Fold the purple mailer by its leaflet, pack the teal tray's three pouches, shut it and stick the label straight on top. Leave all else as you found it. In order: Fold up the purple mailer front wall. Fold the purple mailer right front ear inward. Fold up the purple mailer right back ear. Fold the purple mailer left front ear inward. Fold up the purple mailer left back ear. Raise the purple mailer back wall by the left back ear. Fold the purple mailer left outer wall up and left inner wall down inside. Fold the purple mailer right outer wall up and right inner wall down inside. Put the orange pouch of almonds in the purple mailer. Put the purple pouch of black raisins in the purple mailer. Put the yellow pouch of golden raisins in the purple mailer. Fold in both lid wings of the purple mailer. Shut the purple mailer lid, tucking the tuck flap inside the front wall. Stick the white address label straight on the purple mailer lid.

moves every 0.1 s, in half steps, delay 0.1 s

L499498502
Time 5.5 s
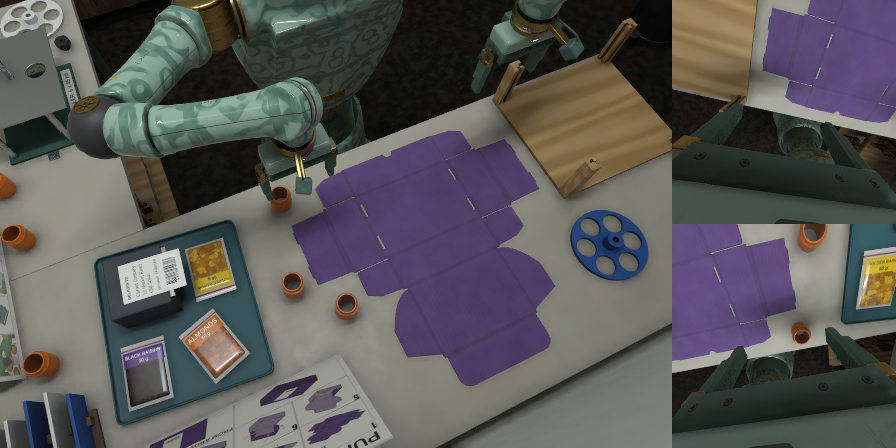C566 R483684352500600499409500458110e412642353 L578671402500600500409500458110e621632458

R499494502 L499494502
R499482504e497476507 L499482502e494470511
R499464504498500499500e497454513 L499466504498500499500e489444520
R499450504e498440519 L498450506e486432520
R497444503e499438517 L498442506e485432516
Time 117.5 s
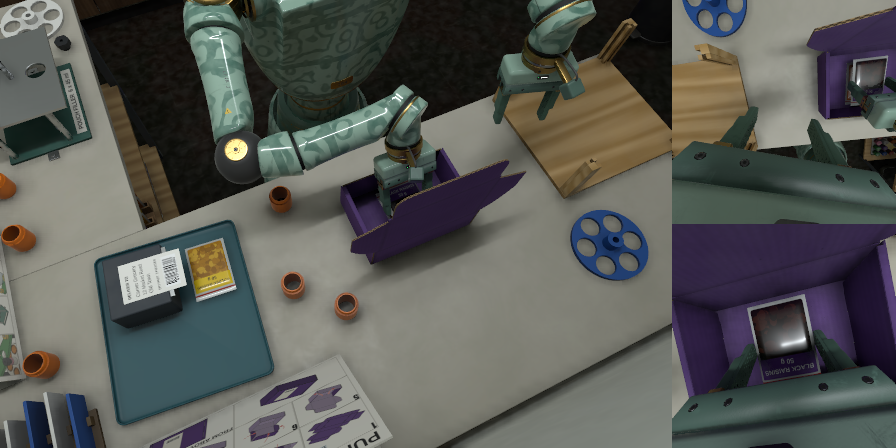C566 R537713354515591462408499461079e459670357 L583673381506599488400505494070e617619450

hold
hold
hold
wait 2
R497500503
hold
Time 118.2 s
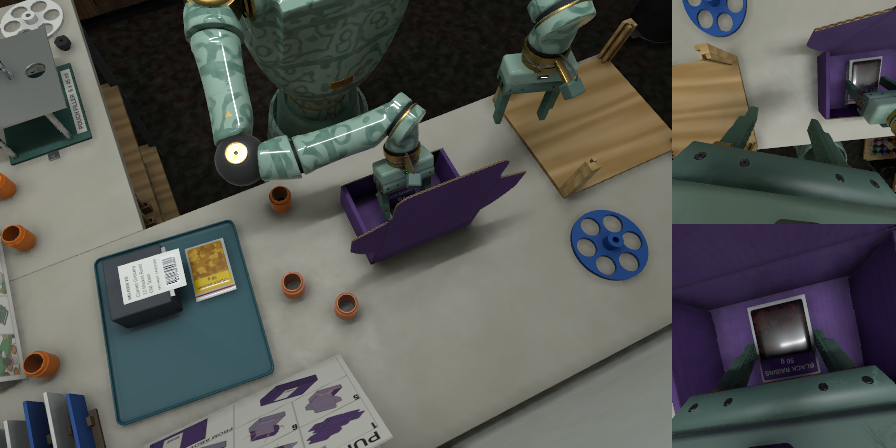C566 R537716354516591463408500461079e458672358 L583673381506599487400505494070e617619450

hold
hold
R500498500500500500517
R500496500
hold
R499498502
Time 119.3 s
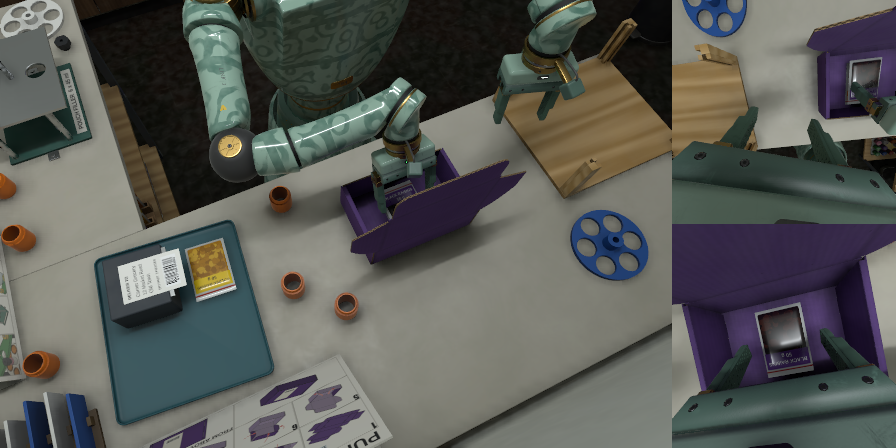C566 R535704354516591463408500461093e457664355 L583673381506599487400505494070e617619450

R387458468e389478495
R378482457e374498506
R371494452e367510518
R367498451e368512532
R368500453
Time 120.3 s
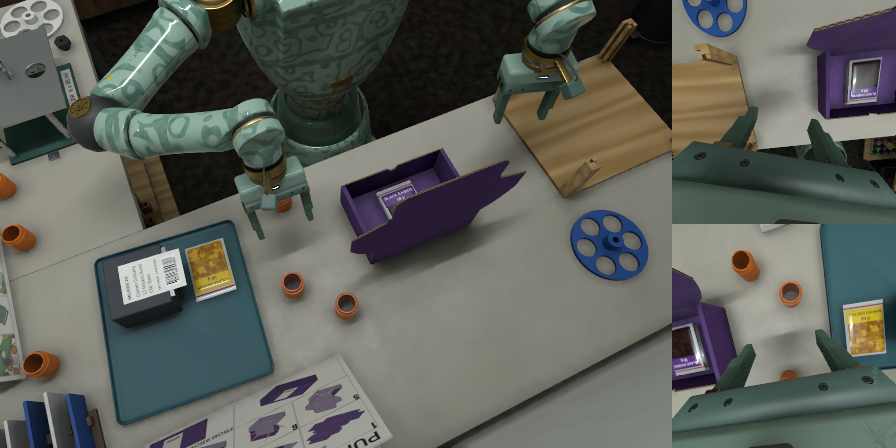C566 R473693333513594469408500461084e398658368 L583673381506599487400505494070e617619450

R366500469534506515500
R374512468530506514497
R390536467519504508500
R421544474509502505497
R459526487
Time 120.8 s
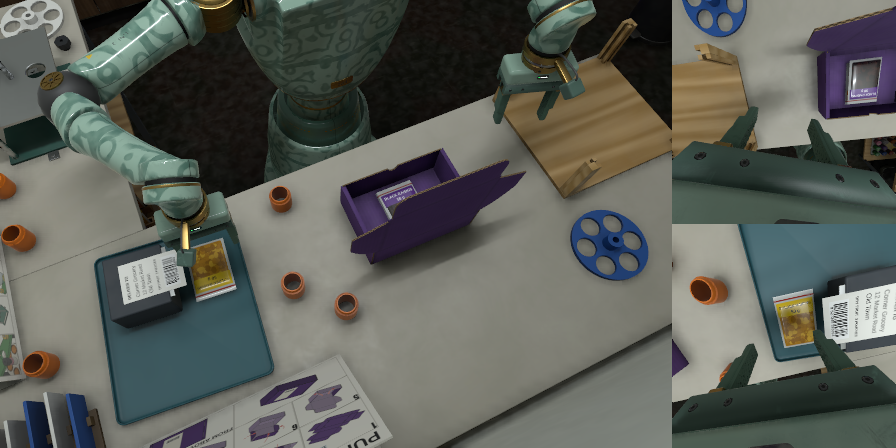C566 R440696324503600494406501466078e387655376 L583673381506599487400505494070e617619450

R490508497500500503497
R502500501
R502500501500500500497
hold
R500498500500500500497
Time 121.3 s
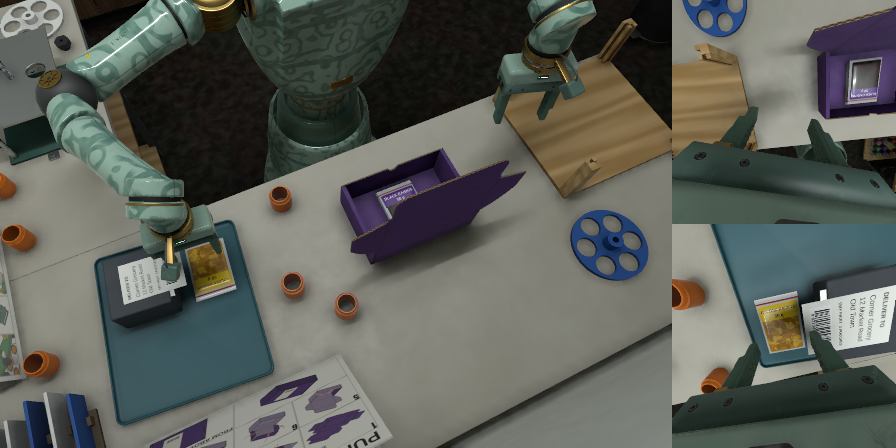C566 R435700322502600495406500466069e386655378 L583673381506599487400505494070e617619450

hold
R502498501500500500497
R500500503
R499500502500500500497
hold
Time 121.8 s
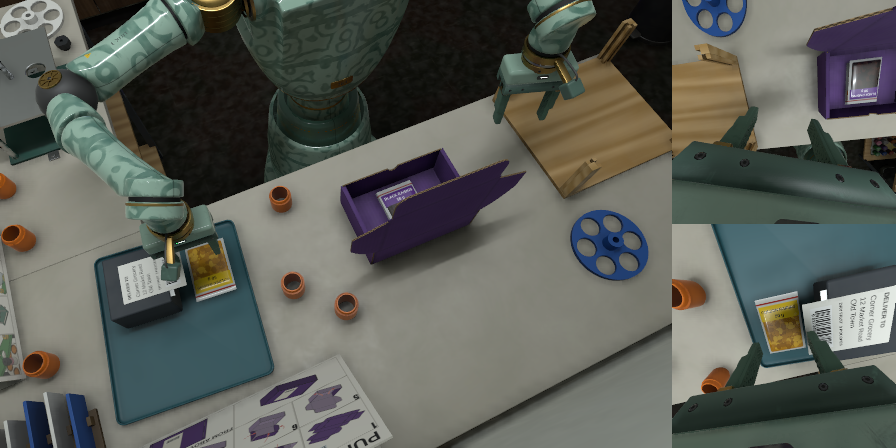C566 R435700322502600495406500466063e386655377 L583673381506599488400505494070e617619450

R500498500499500502497
hold
R500498503500500500497
hold
R499500502500500500497
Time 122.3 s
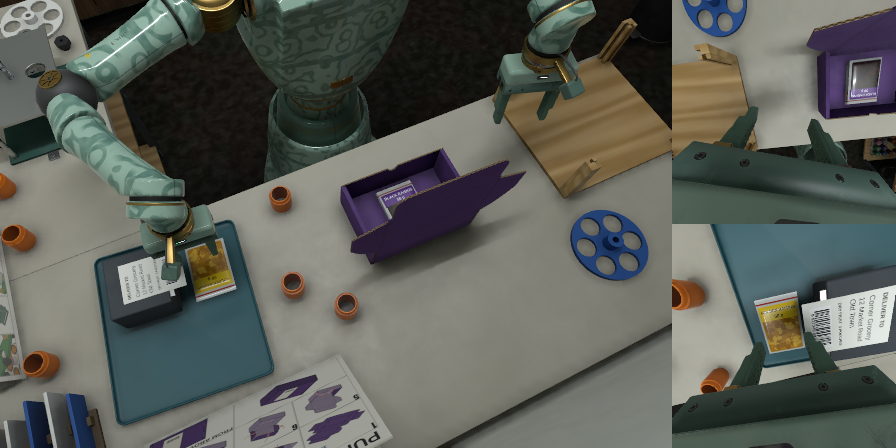C566 R435700322501600495406499466054e386655377 L583673381506599487400505494070e617619450

R500500500
R500500500500500500497
hold
R502498501500500500496
R507500498500502500500
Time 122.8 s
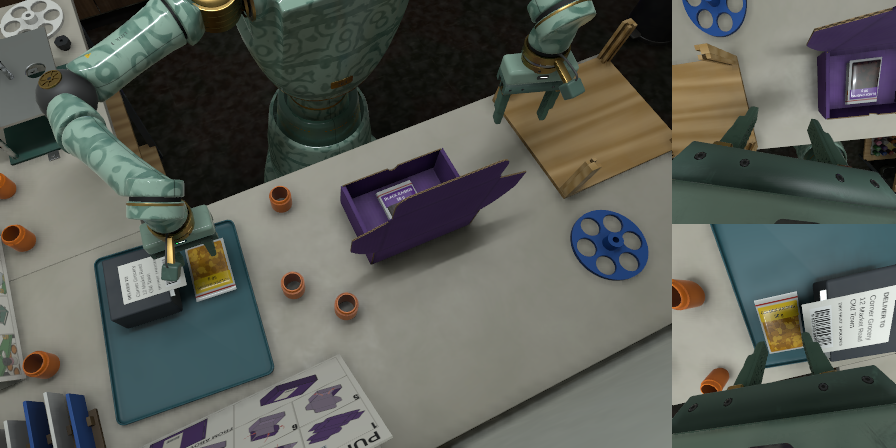C566 R435700322501600495406500466048e386655377 L583673381506599487400505494070e617619450

R512508494500504500482
R515536497
R513560503
R509570505
R503566503498500499500
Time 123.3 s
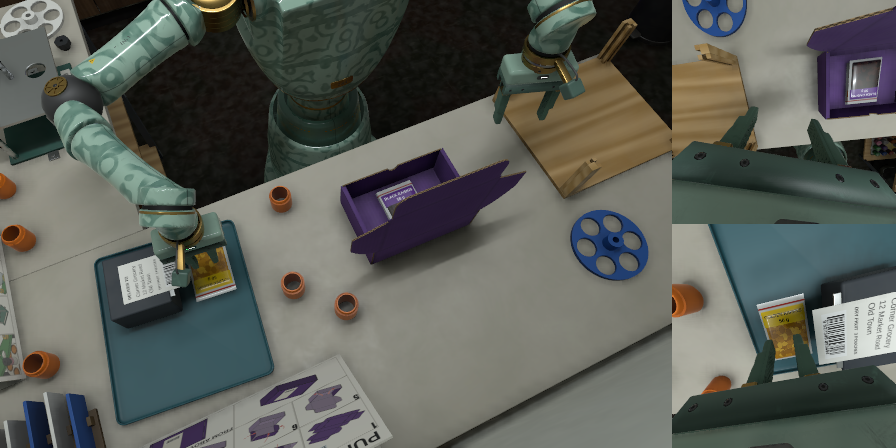C566 R438707321501600495405499468026e388658376 L583673381506599488400505494070e617619450

R500550503
R499530502
R499512502
R501504496
R508504478
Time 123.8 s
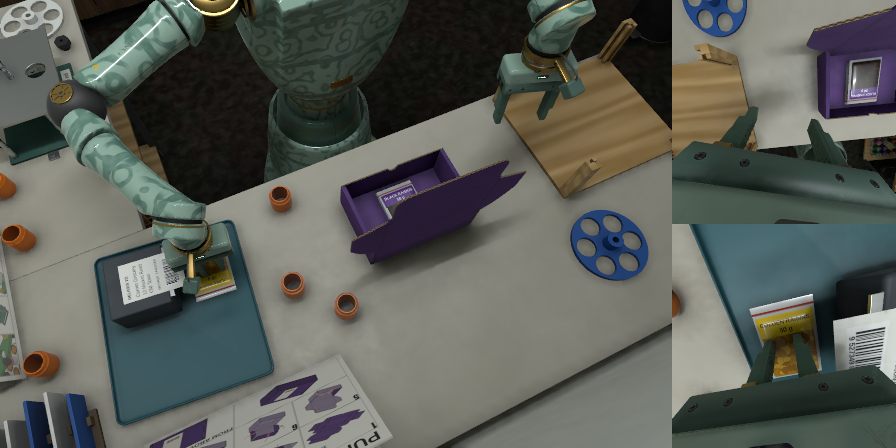C566 R438718321501600495405500468026e388661377 L583673381506599487400505494070e617619450

R513504459
R515504450
R516504449
R516504449
R516504449
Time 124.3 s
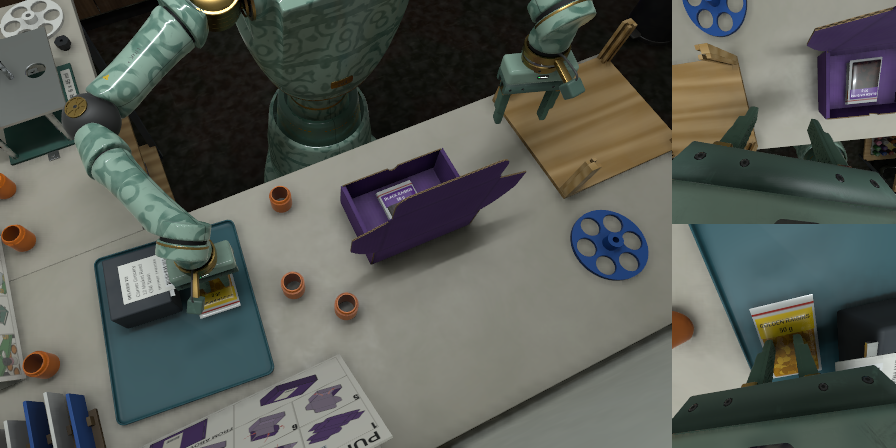C566 R441718312501600495405500467026e395664371 L583673381506599487400505494070e617619450

R513506446
R509506451
R505506468
hold
hold
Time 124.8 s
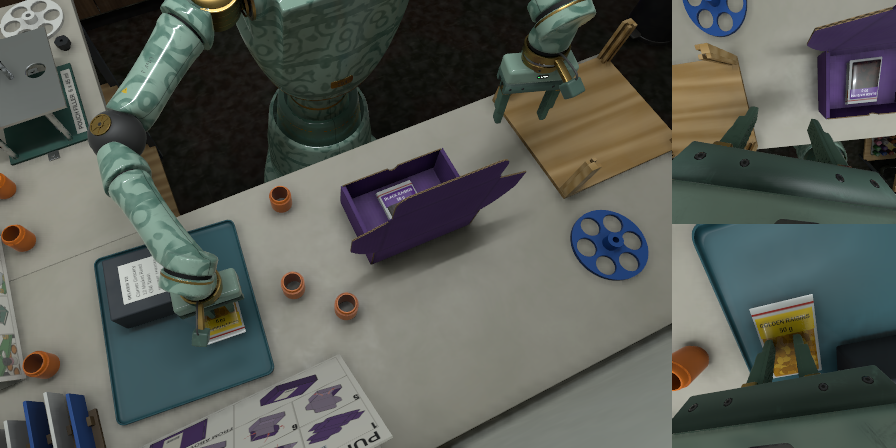C566 R445717300501600495405500468026e406666364 L583673381506599487400505494070e617619450

R498504499500500500518
R493494497500502500500
R487484494500502500522
R490480497
R496484499498500499540
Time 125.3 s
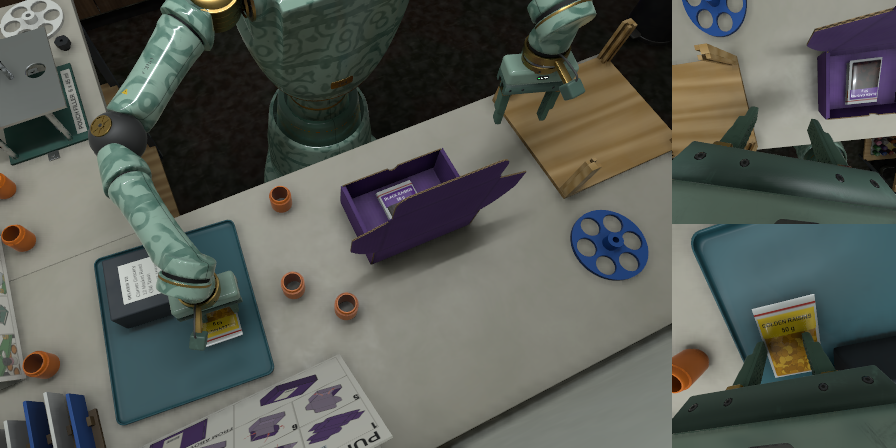C566 R443716299501600495405500468050e406665364 L583673381506599488400505494070e617619450

R500494500500500500540
R500502500500500500516
R499510507
R496516512
R497518510
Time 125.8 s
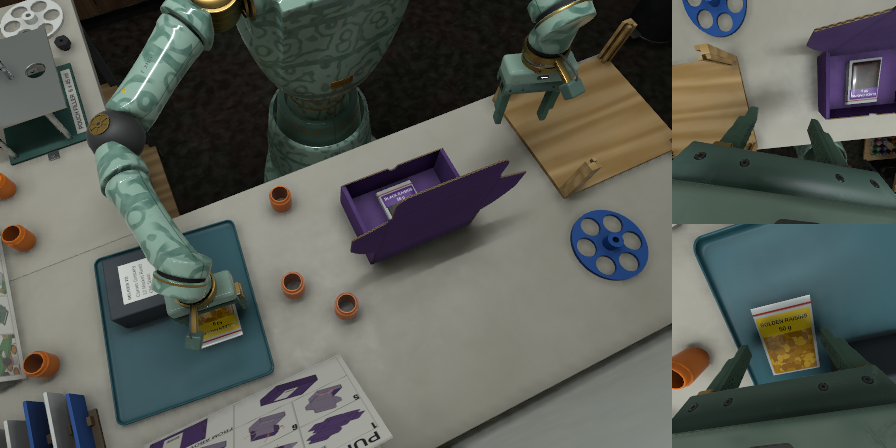C566 R443716299501600495405500469096e405665364 L583673381506599488400505494070e617619450

R499520504
R500516500
R500512500500500500494
hold
hold
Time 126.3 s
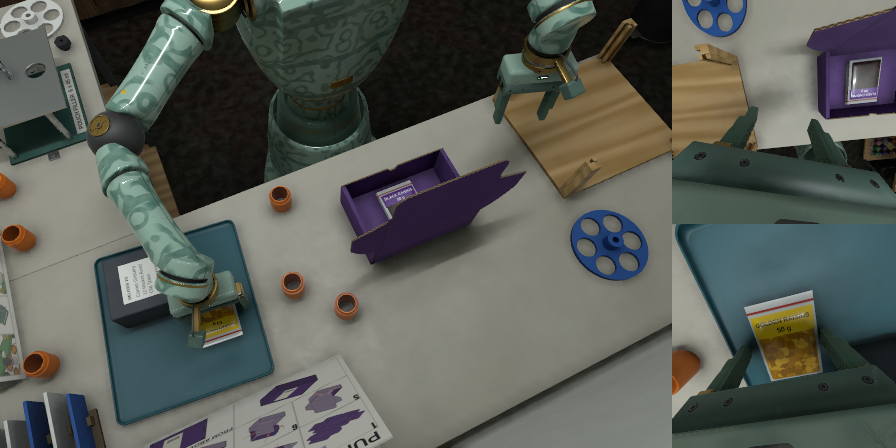C566 R442720300501600495405500468096e404666365 L583673381506599488400505494070e617619450

hold
hold
hold
R499500502500500500488
hold
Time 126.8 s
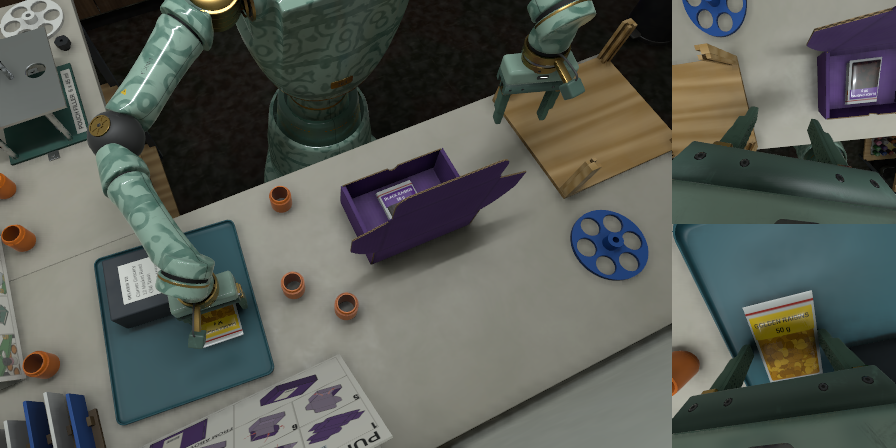C566 R442720300501600495405500468090e404667365 L583673381506599487400505494070e617619450

R499498502
R500486500
R503468503
R516436505
R528410510
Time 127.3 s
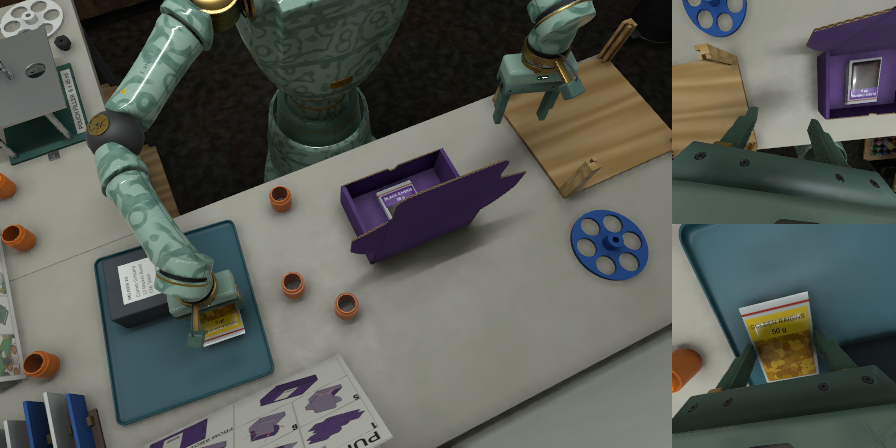C566 R443716300501600495405500469080e404664365 L583673381506599488400505494070e617619450

R522398508
R510402503
R500436500
hold
hold
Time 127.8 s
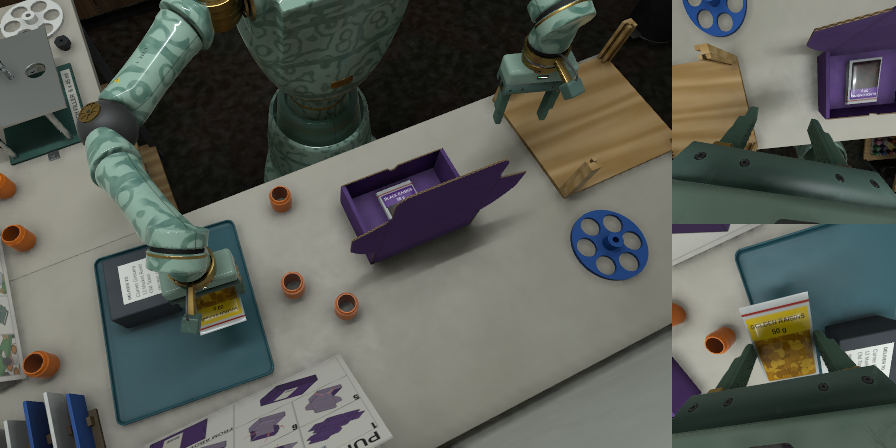C566 R447696302502600495405500469080e406656363 L583673381506599487400505494070e617619450

hold
hold
hold
R539496537500496500500
R579492574500494500500
R595490592500494500500
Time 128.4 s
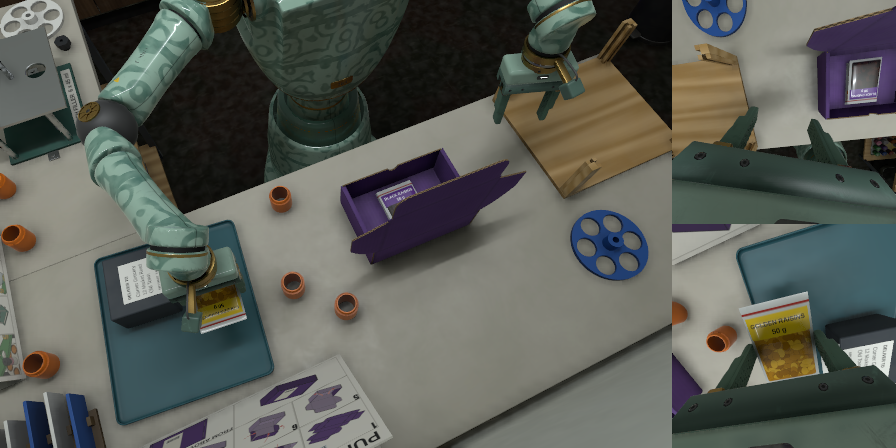C566 R449696304502600495405500468080e405656363 L583673381506599488400505494070e617619450

R595492595500494500500
R594494594500492500500
R596494591501492498500
R603496583
R610498574503496500500
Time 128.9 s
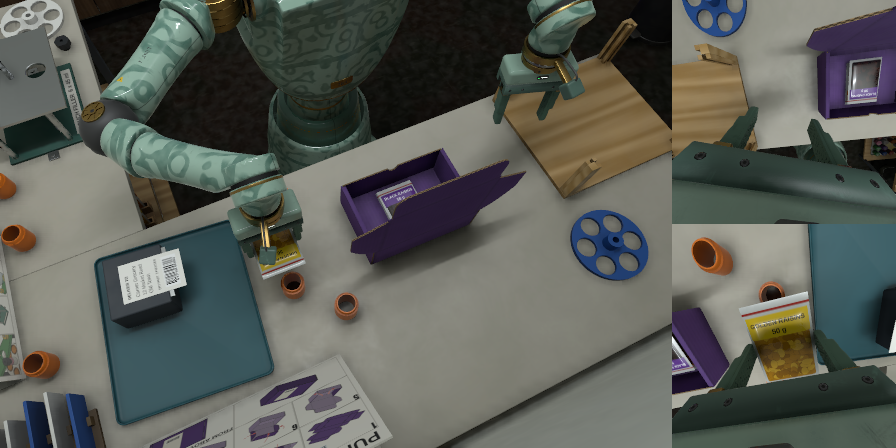C566 R474694328502600494408499462080e409654361 L583673381506599488400505494070e617619450

R616500560
R621502551e601500471
R623504548e609502477
R623506548e612500485
R622504547e616498494
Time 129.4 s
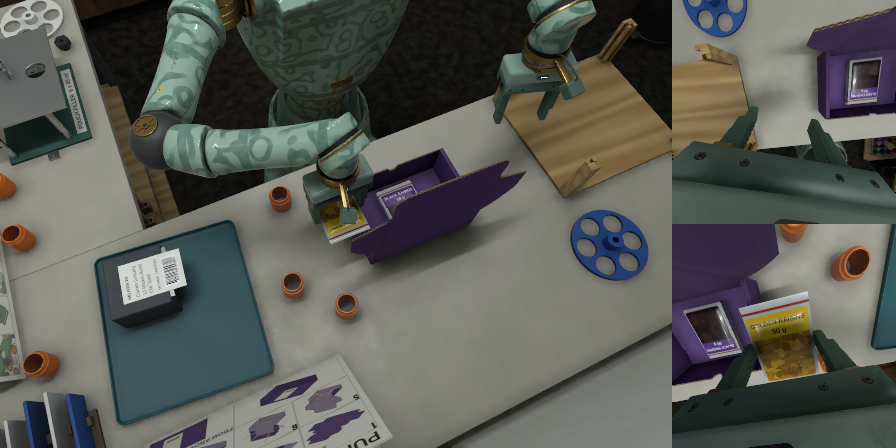C566 R504695344501600495408499460080e432653354 L583673381506599488400505494070e617619450

R618508544
R606524532
R589542518
R559564509
R533578506
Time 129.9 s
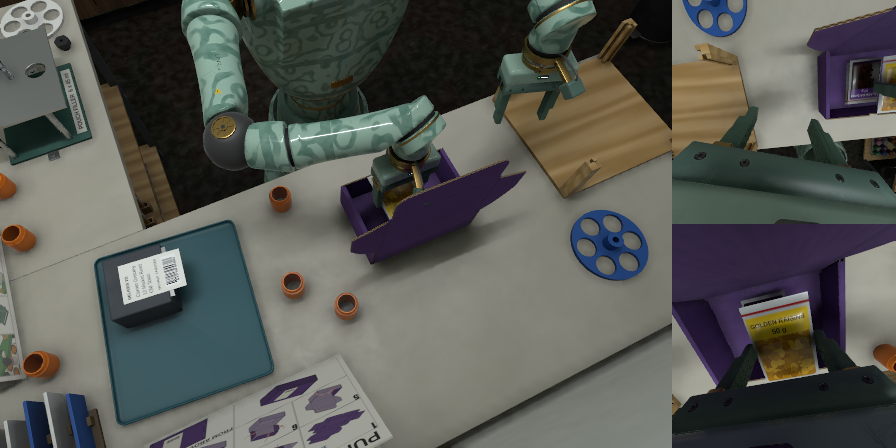C566 R532700353501600495408499460080e460654355 L583673381506599488400505494070e617619450

R513566503e508554509
R503542500
R498518499
hold
hold
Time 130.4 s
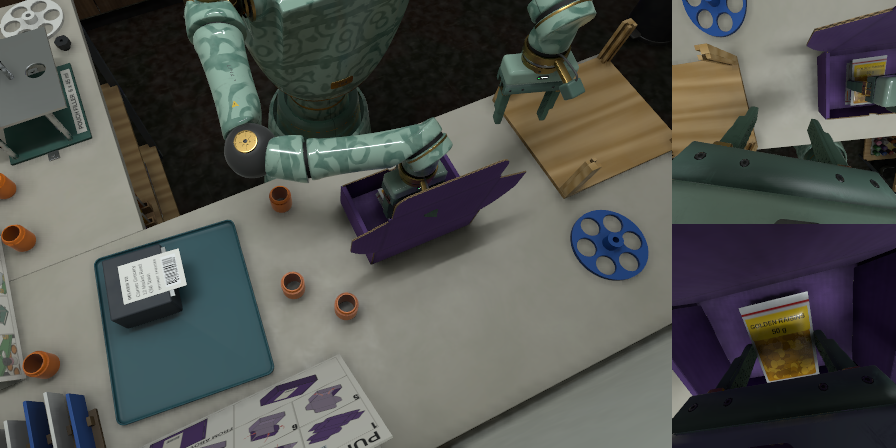C566 R537714354501600495408499460080e464665357 L583673381506599488400505494070e617619450

hold
R499498502500500500516
hold
hold
R500498500
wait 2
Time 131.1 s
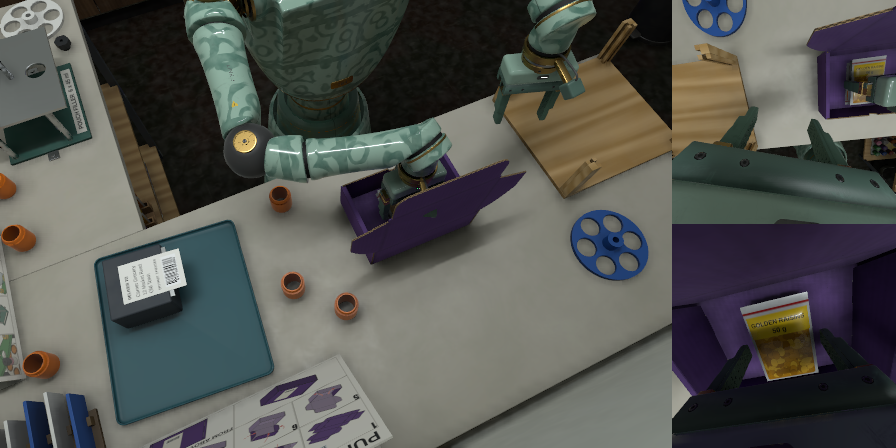C566 R537714354502600495408500460096e464664357 L583673381506599488400505494070e617619450

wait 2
R499494502e497488500 L499494502
R500480503498500499500e496460502 L499480502498500499500e499486504
R500462503e497432507 L499462504e494470508
R497448503e498418512 L499446504e491458508
R497440503e500418513 L497440503e488452508
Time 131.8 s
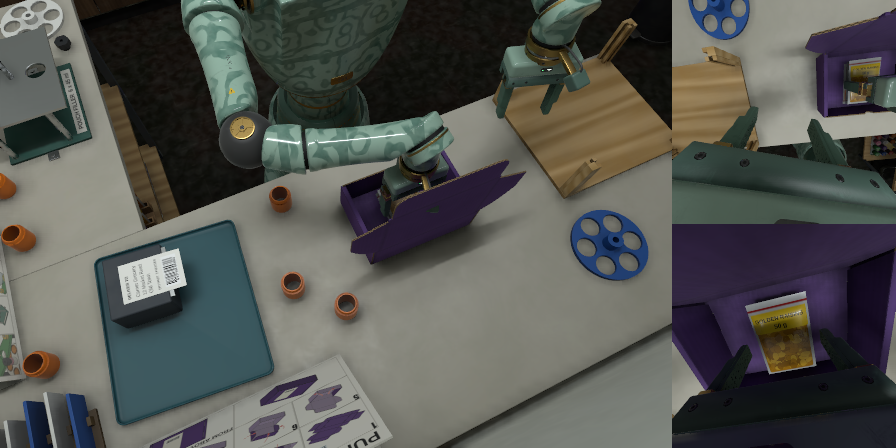C566 R537706354502600494408500460096e463652358 L583666381506599487400505494070e616613452

R499446502e500430513 L499448502e489456507
R500456500e501442514 L500456500e491460505
R500462500e501450514 L500460500e492464504
R500464500e501452514 L500462500e492466504
R500472500e503460515 L500472500e496472502
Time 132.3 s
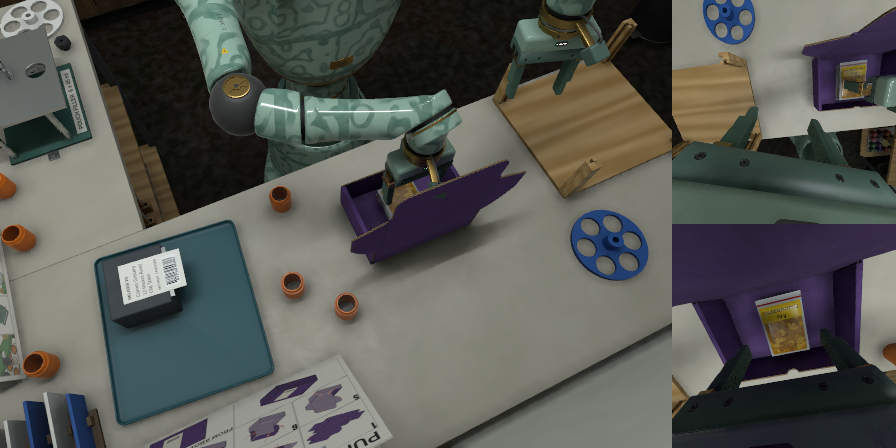C566 R537695354502600494408500460096e463639361 L583655381506599487400505494070e614604453

R500484500e503472513 L501486498e497482500
R499496502502500501500e502488507
hold
hold
R500496500
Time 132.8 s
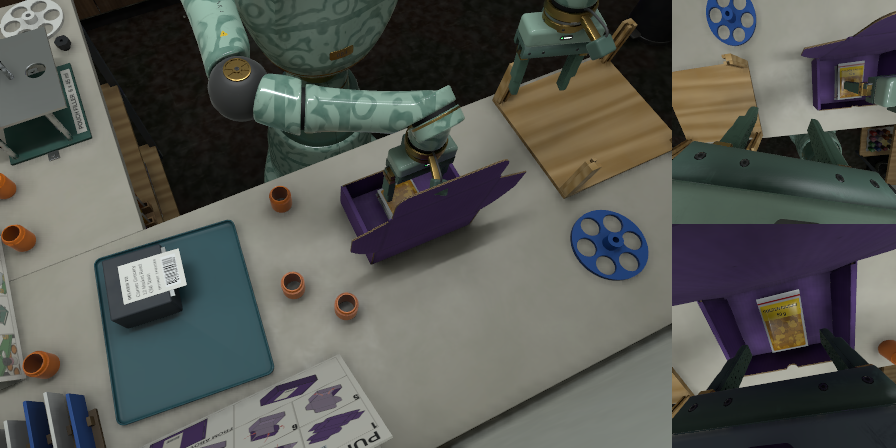C566 R537693354501600495408500460096e464633364 L583653381506599487400505494070e613600453

R499496502498500499494
R464482491495480496500 L497506495496520505500
R415462478493454492493 L494520482494550511500
R381448468490436490500 L490528474490568512500
R373446466490430490494 L487528474488574511500
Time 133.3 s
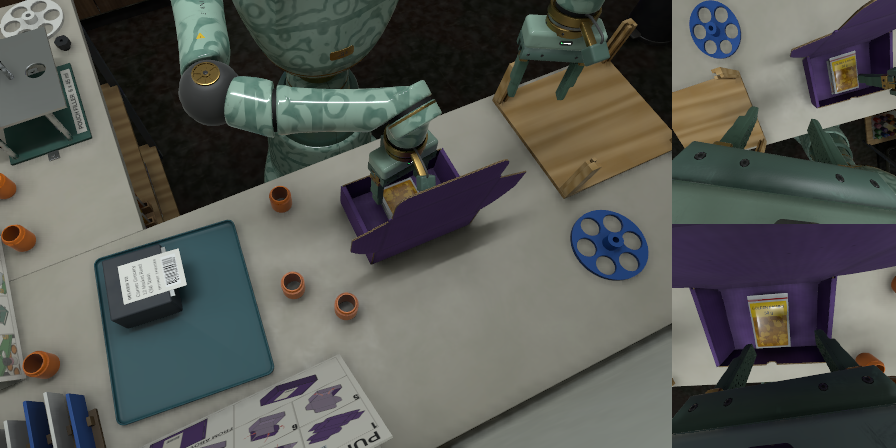C566 R526688351507600493418501442083e454632361 L583655378498599484401501517070e615605453

R384440462492426488500 L490528477489574514500
R403432458494422485495 L492528478489574514500
R421422449495414481500 L498528470487566513500
R436414443496410479500 L504524460486556514500
R460432432499416476500 L513518452487544516500
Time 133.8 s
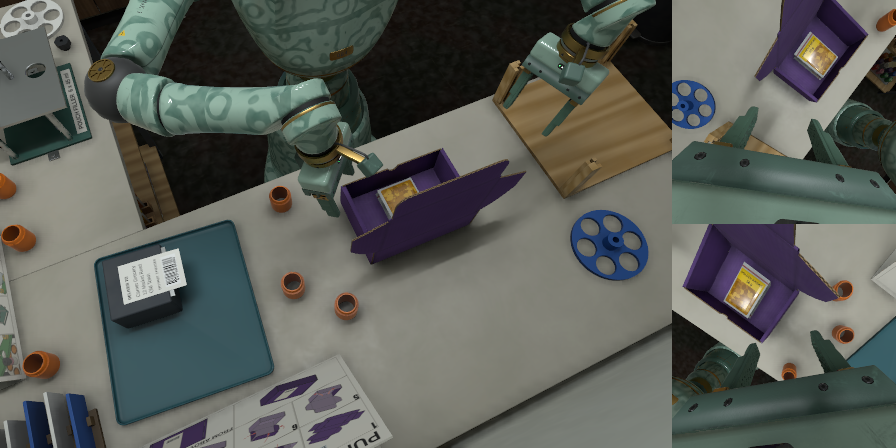C566 R500671339525597497477504403072e421632362 L581662371474595481431495572070e617620451

R489464422501428473500 L521514445487538516500
R514496416503440471500 L523514444487532516500
R526510413501448470500 L521512445487530516500
R524514435502462476500 L517508460490524512500
R514510470 L508502481
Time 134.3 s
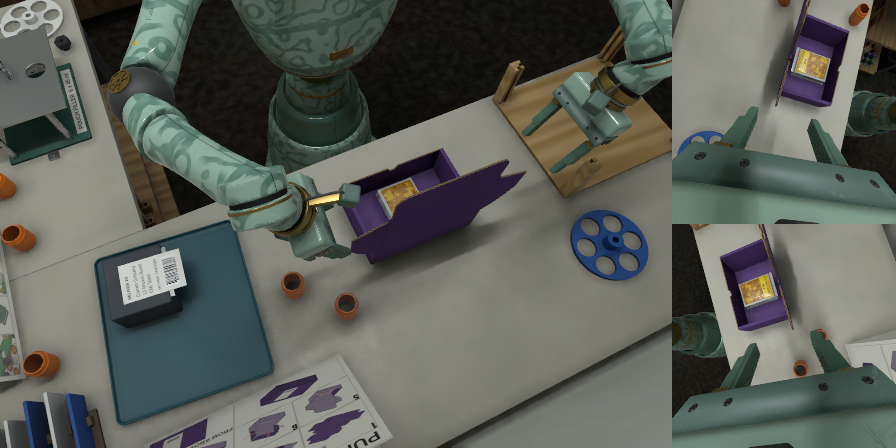C566 R500665318544588520536503407072e428635361 L586666357454587483458496591070e610629440

hold
L497496503
hold
R501500498500500500500
R504504501501500498491 L497502500500500500493
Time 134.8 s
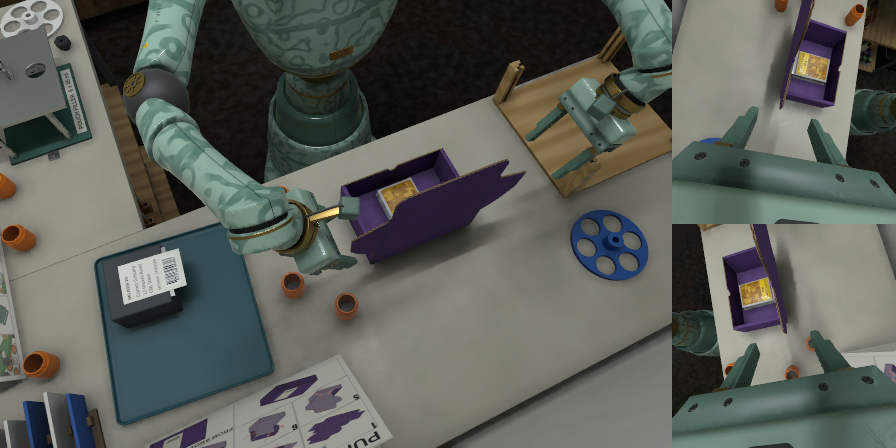C566 R501666316546586522539502408072e433636360 L587667355453586483460497592070e608629437

R517522508503500493500 L484522495498500506500
R530544517506498487493 L469544490494498513491
R539556516508498483500 L461558484492498517500
R537554515508500483490 L464554487492498517490
R524532512 L476534491
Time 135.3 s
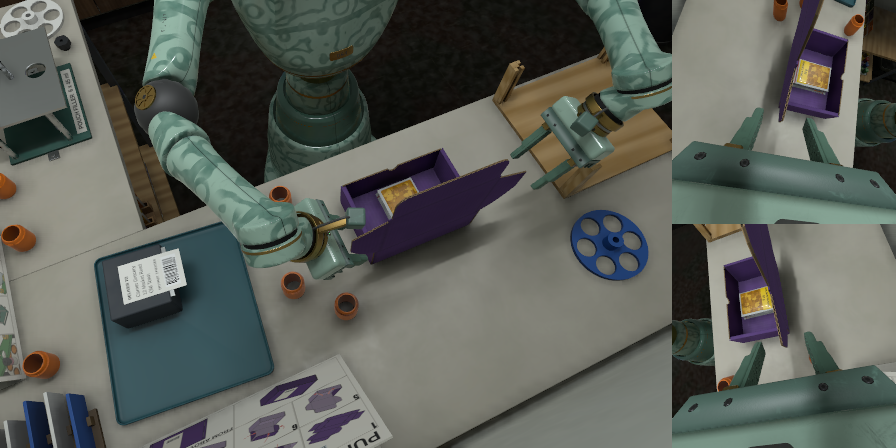C566 R508675319553581526541503409046e435642361 L581676353445581479460497591046e607636437

R508512506501502496464 L490510500499498504464
R497496507498514499500 L495496506499486502500
R494498513499532502484 L494498513498468499484e540498546
R494498523500550503500 L491498518500450497500
R496498530500562503500 L485498521500438497500
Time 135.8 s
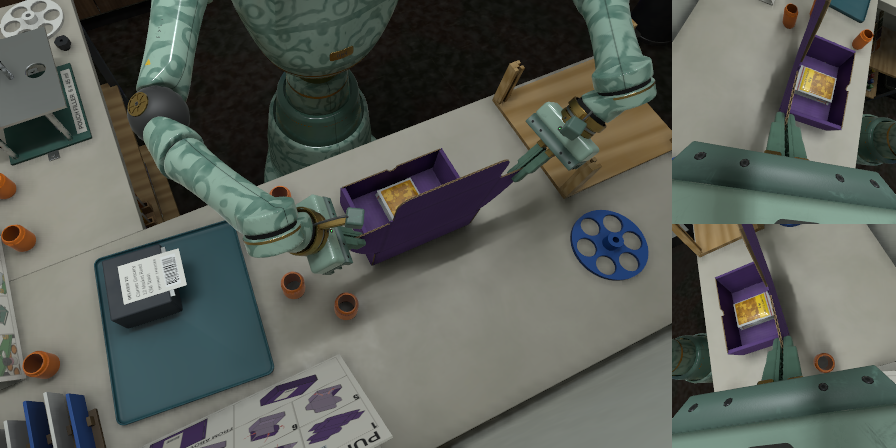C566 R509678321559579518526502403002e430648363 L578679353447579469446497584002e611640441

R499498533500574503500 L478498521500426497500
R505498535500582503500 L472498521500420497500
R509498536502584504500 L469498516500418497500
R514498534503582505500 L466496511501420498500
R520500529502582504500 L465496505501418498500
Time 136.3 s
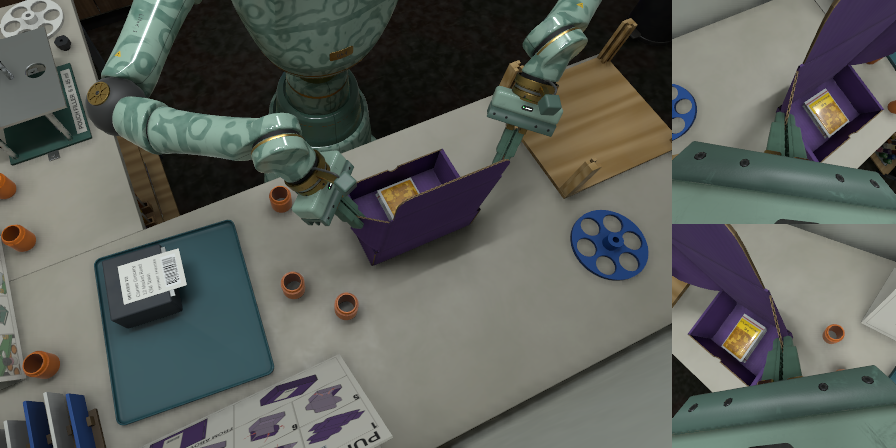C566 R510678330555579475457501410002e412648367 L571679359481580443404498529002e619634453

R524500527502584504500 L464496499500416497500
R528500523502584504500 L465496495498418496500
R528502520499582502500 L467498494495420496500
R512518530476556488500 L470514512470446489500
R492538542448524476500 L474534535445478476500
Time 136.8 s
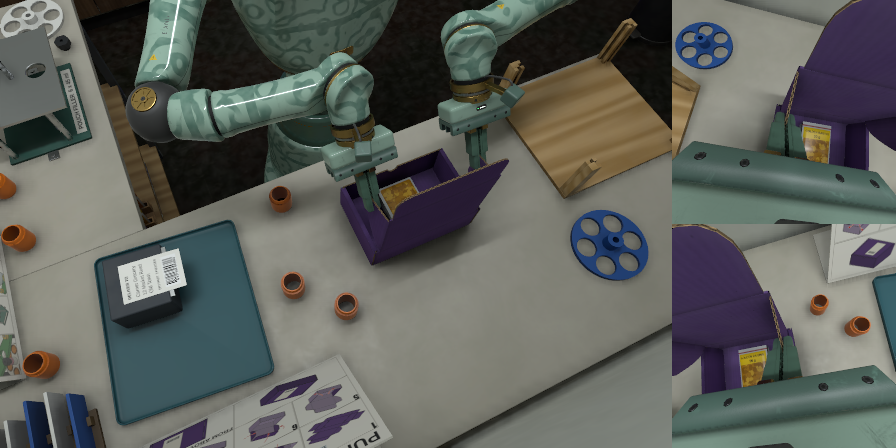C566 R516678336522578442407500464002e430644362 L562679359526579445410500457002e607627435

R478550552433506471500 L476548552430496469500
R477556548431504470500 L477554548428502468500e479626504
R481562539429502471500 L482560542428502468500e475666528
R484562536432500473500 L483560540430502469500e468670549
R490542528453500482500 L488540531451502478500e474614541
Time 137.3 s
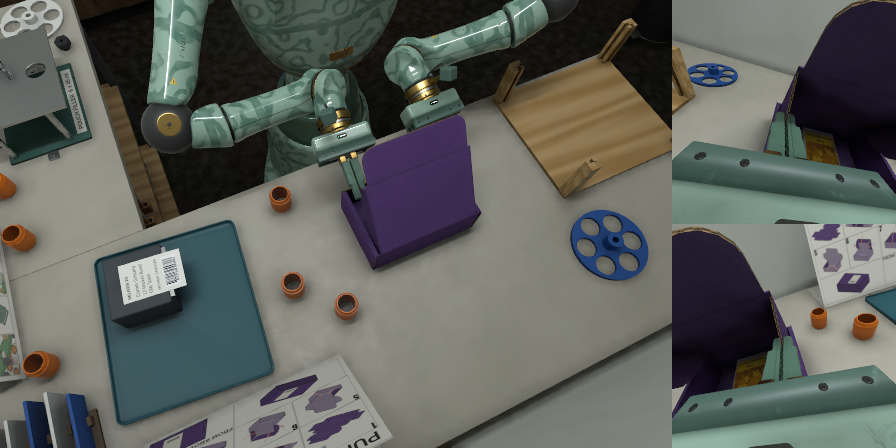C566 R512692348534523409406506466002e428664369 L557692370542524413411495455002e601652435

R494516513479500494500
L497500503
L499500502498500499500
L499500502
hold
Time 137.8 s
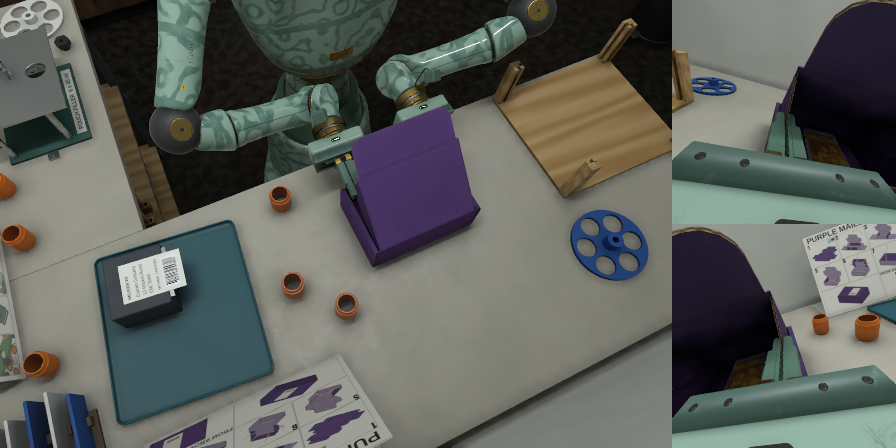C566 R511695351536507407407506464002e428671373 L556696372543508410410495456001e598666440

hold
hold
hold
R501498498
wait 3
R499500494500498503518
R497500495499494504520
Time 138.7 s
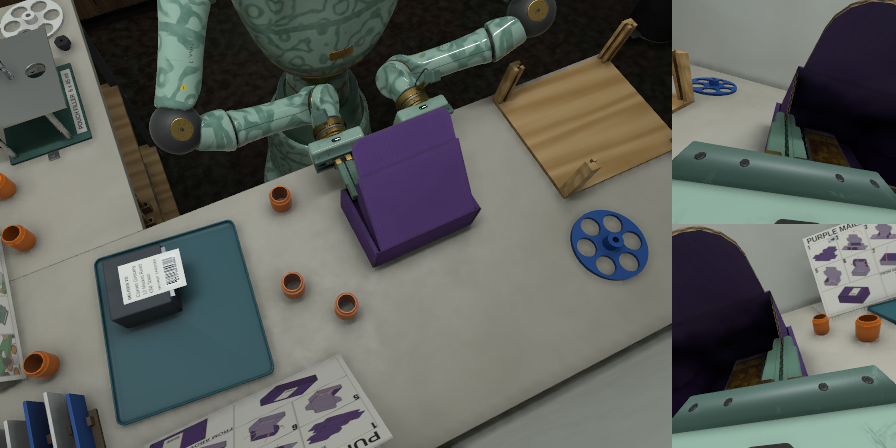C566 R511695350537507407407505464014e428670373 L556696372544508410410495456001e598666440

R481496526498490506500
R459492557498490509500e464498507
R434494531508494509500e438474501
R418498477520498514506e415432490
R419496429532498524500e406386486
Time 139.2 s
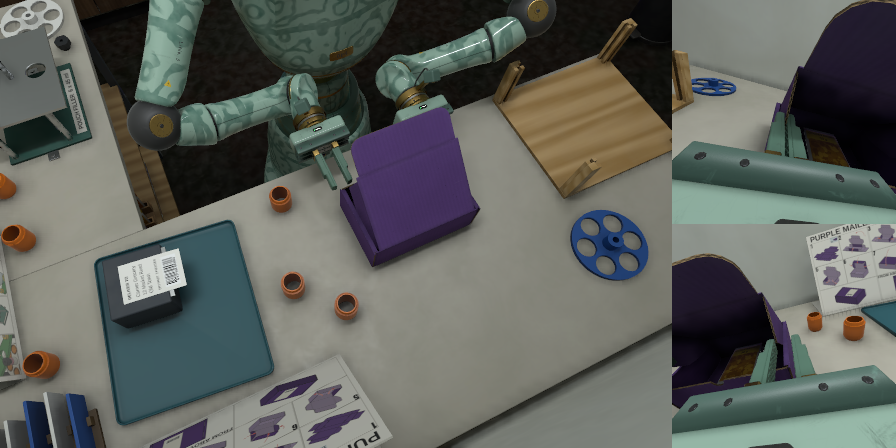C566 R498695354542515410409500458028e415663372 L556696373543508410410495456001e598666440

R435486412538494539512e418362487
R469462421538480561500
R501442442533462580511
R518428453530450586500
R521424461530446586508
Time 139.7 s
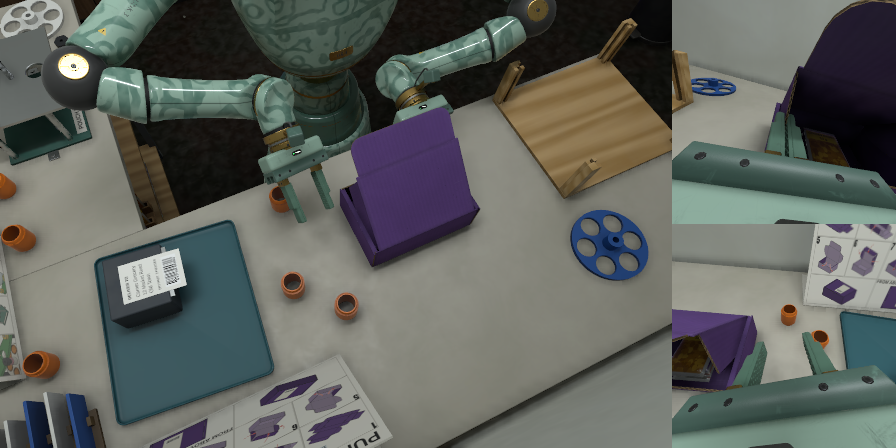C566 R492684334535563430431467436051e404627368 L556696372543508410410495456001e598666440

R524424486531436579500
R530426514534426569507
R531428528536422563500
R539432534536424560500
R576456556533438545500
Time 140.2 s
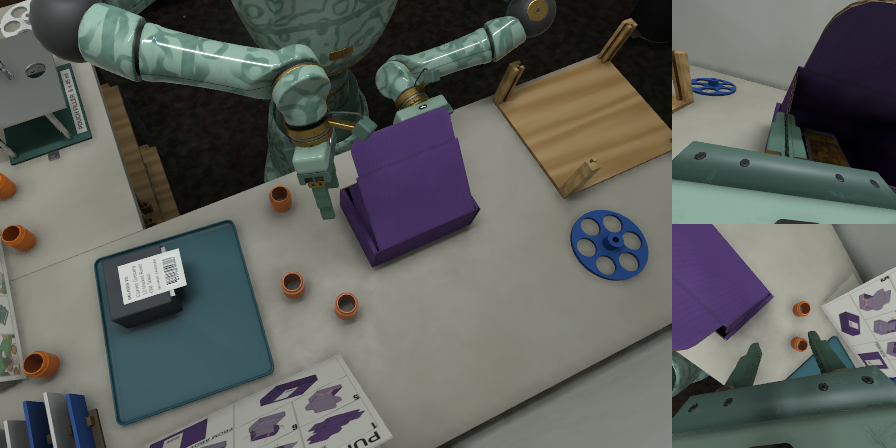C566 R498666335519592466499466406066e416606367 L556696372543507410410495456001e598666440

R612484578529456528500
R630500590526466519500
R633502590525470517503
R636506580521480512500
R630512569517490508500e640518534
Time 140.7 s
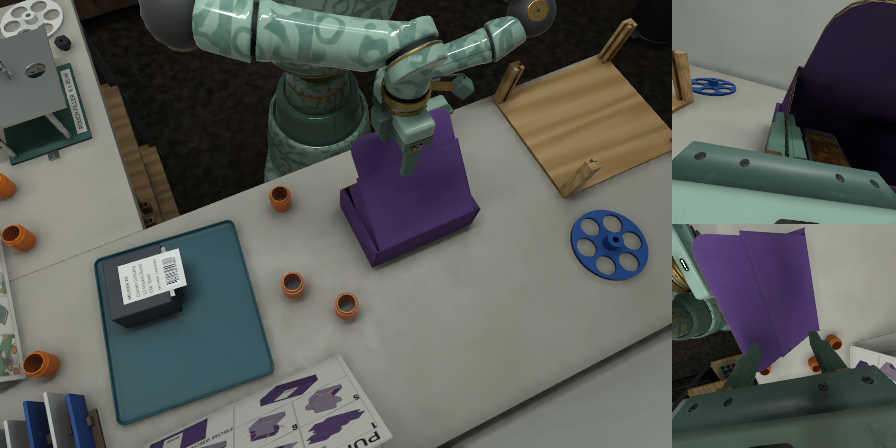C566 R528663355503600494539493408069e452599366 L556696372543508410410495456001e598666440

R584510542510496503500e589516526
R529504515e534508509
R500500500
hold
hold
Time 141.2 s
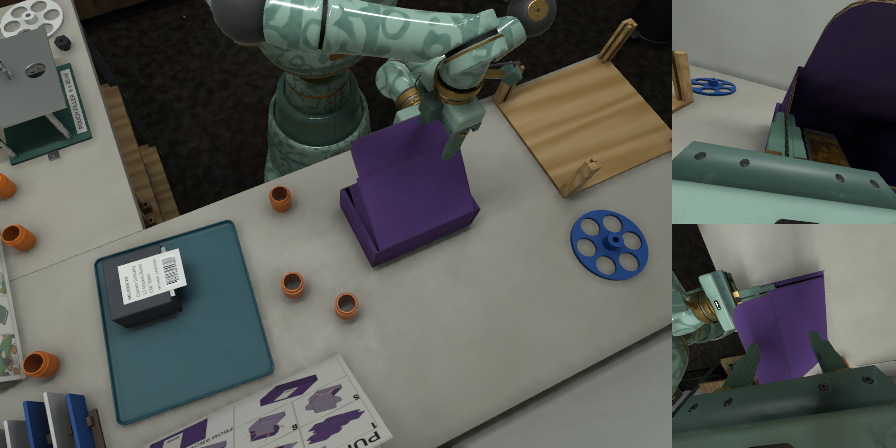C566 R543664363500600500542500409069e472602372 L556696372543508410410495456001e598666440

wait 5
R499500502
hold
hold
R499498502
hold
R499502502
R499518502
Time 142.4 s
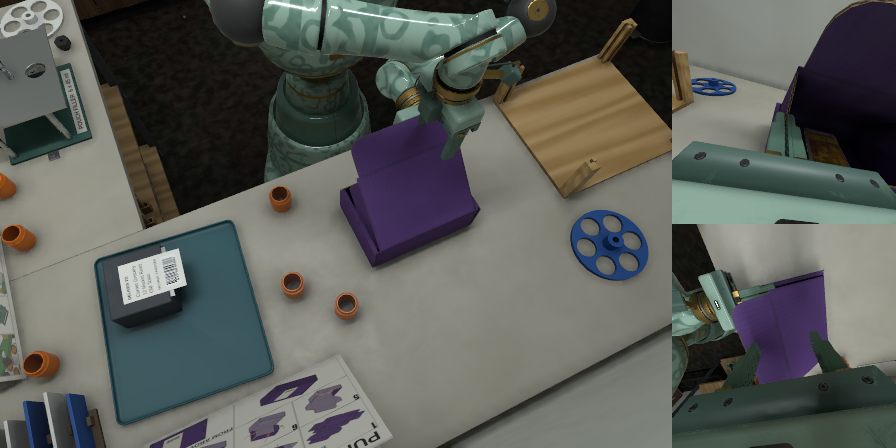C566 R543664363501600500542500409069e471602371 L556696372543508410410495456001e598666440

R497538503
R495548509
R493548515
R493546518
R494546513500500500503
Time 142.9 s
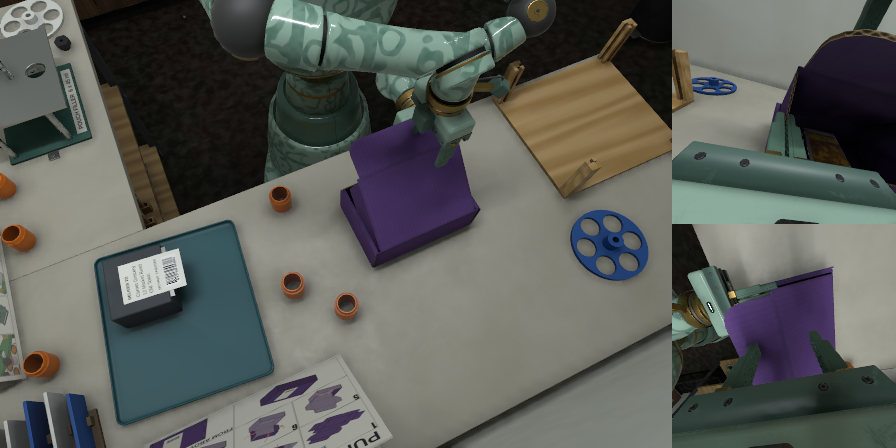C566 R542674365500600501542500409069e471607370 L556697372544508410410495456001e598666440

R497546503e505518497
R501546496496500499493
R504542488485500496500
R507532485481500492508
R501508498500500500500
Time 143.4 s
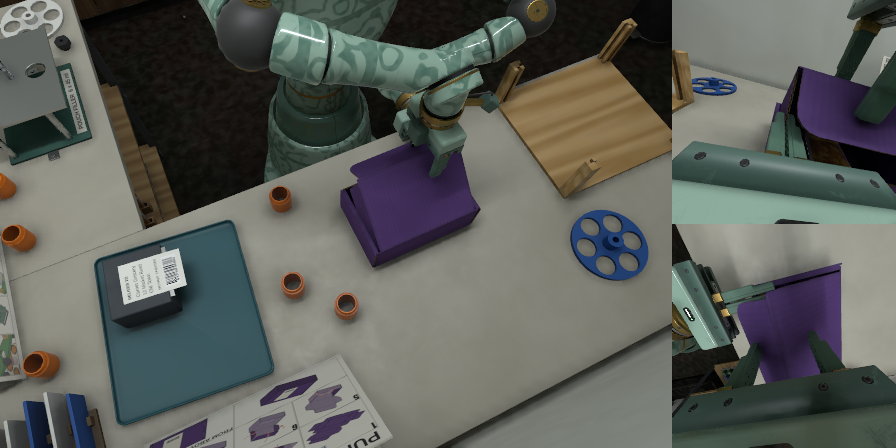C566 R542685364502600495542495409065e471611369 L556696372544508410410496456001e597666440

R494486511522500510500
R496482512524500509500
hold
hold
hold
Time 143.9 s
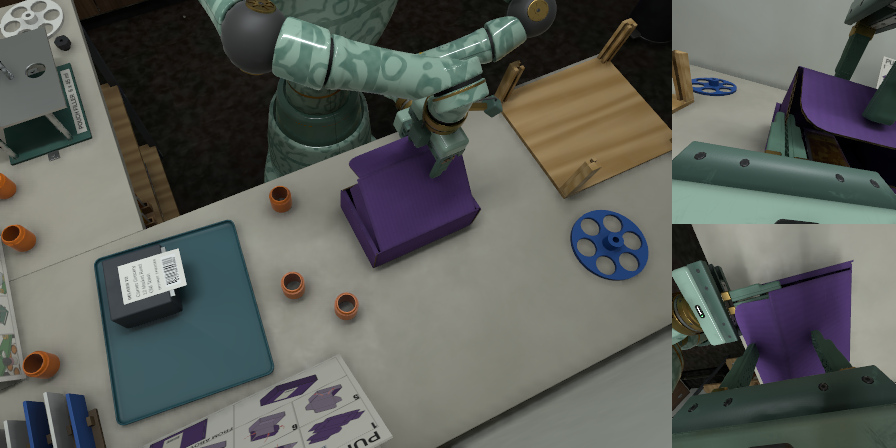C566 R541683365498600506542507409074e473613369 L556696372544508410410495456001e598666440

hold
hold
L497498500500500500518
L495498506500498497520e498516509
L483498537502502494500e502540535
L482496570505506494500e513550557
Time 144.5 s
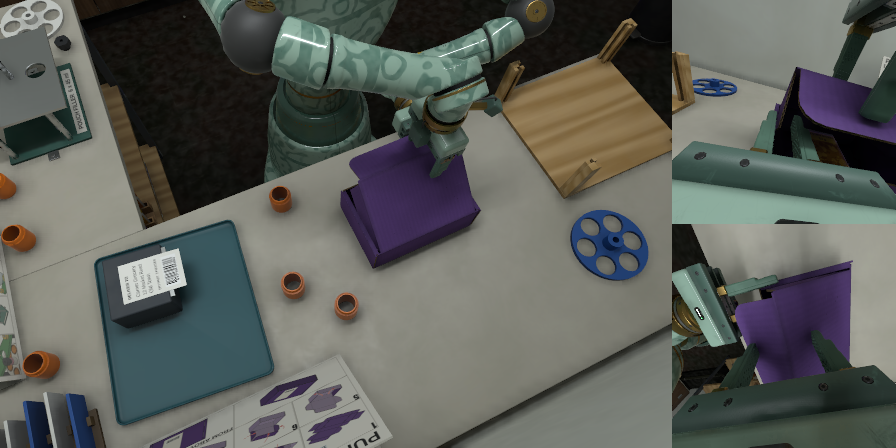C566 R542683365498600506542507409074e473613369 L555696373544507411411497455021e597667440

L524494569511506499500e545512562
L574496545522502505506e577456557
L609494511538502507500e594400546
L614494487554504510514e591364537
L584504463562514525500e571354529
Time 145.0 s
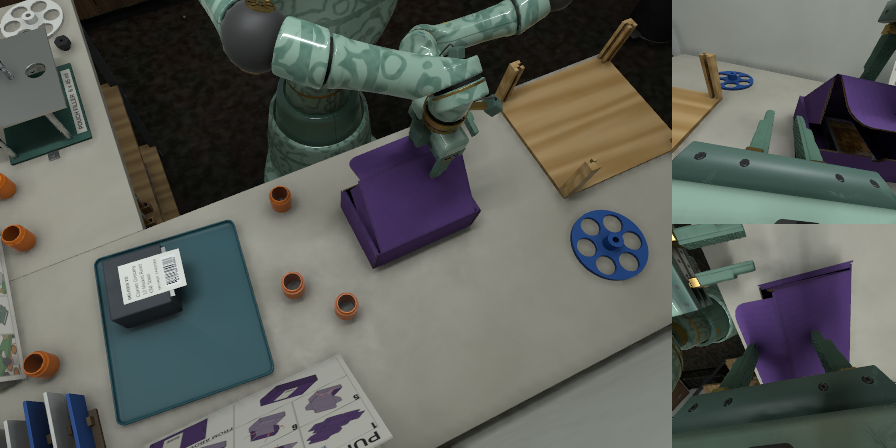C566 R541683365498600506542506409074e473613369 L569695384539528412408504460040e611663454

L546516450565524540513e547378531
L520520447560528546500e528412523
L512514450553526546500e512426504
L512512453549524545503e496426479
L513514439540518546500e483446458
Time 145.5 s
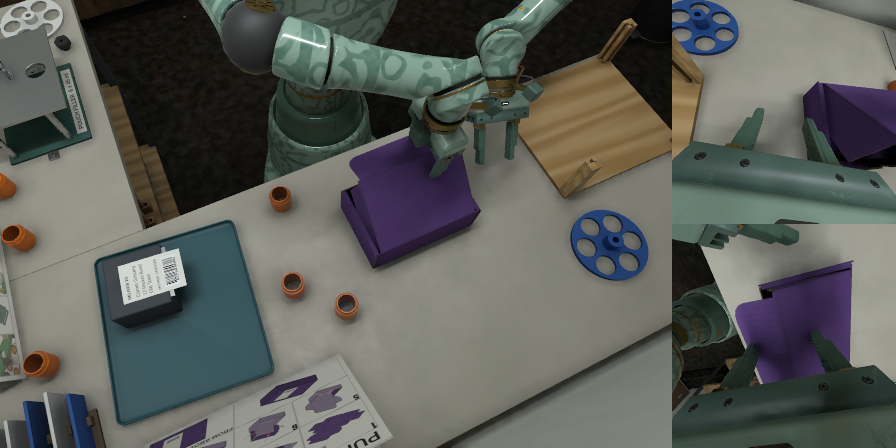C566 R542683365498600506542507409074e473613369 L579699372504576436403487479057e622635460

L521518414531510548500e471500443
L518522401523504547500e462554439
L506526410519502544500
L495528421517502539500
L470530429516502534503
